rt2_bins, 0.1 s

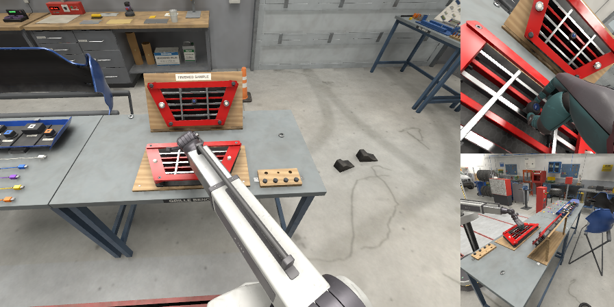R 726 317 54, -1 1 -100, 100 0 -1, 7, tips 15 27 122, 15 67 123, 7 32 70, -8 29 64, -17 31 57. Base. Head -3 47. Camera 34 168 803, 68 -4 -73, -5 -100 0

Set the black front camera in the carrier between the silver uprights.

0 128 128 127 128 128 128 255 128 126 129 128 130 129 128 128 128 128 128 128 128 128 128 128 128 128 128 128
